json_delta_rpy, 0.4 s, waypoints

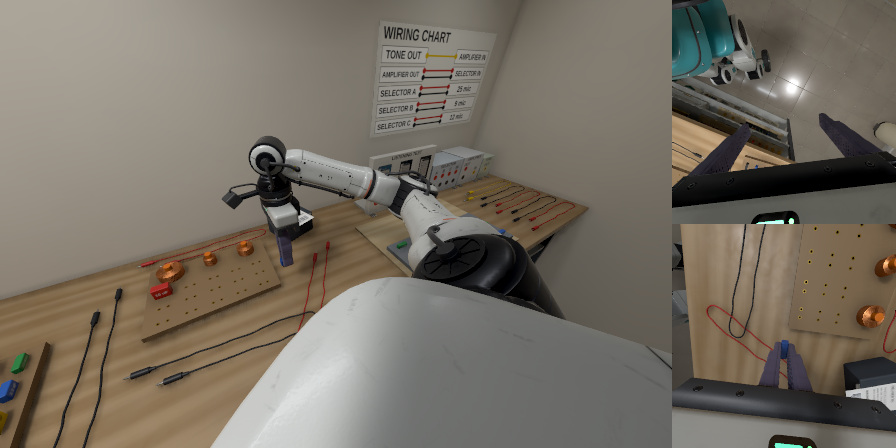R 400 -397 963, 0 0 -100, 82 -57 0, 12. L 270 330 1143, 0 0 -100, 0 100 0, 128. Base. Head -64 35. Camera 109 -80 1356, 36 -74 -57, -90 -44 0

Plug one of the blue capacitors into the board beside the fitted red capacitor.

{"right": {"position": {"x": 114.6, "y": 95.5, "z": -0.1}, "rotation": {"roll": -0.1, "pitch": -0.3, "yaw": 0.2}, "grip": 0.00}, "left": {"position": {"x": -0.1, "y": 0.1, "z": -0.5}, "rotation": {"roll": 0.0, "pitch": 0.1, "yaw": 0.0}}, "head": {"pan": 0.1, "tilt": 0.0}}
